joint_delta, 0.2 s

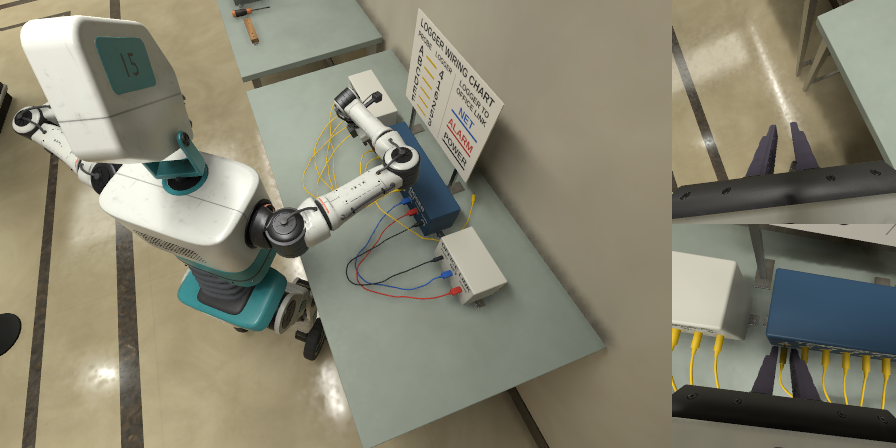R joints 91 41 -97 90 -112 88 101, 571 -291 64, 25 -30 -92, -77 -64 0, 21. L joints 120 80 -106 130 -94 93 74, 391 360 161, 28 13 -95, 42 -91 0, 24. Torso joints 357. Base. Camera -204 -493 973, 42 22 -88, 35 -93 -7

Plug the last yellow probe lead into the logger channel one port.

R500500498502497501503505 L500501500500500500500500 B500500500
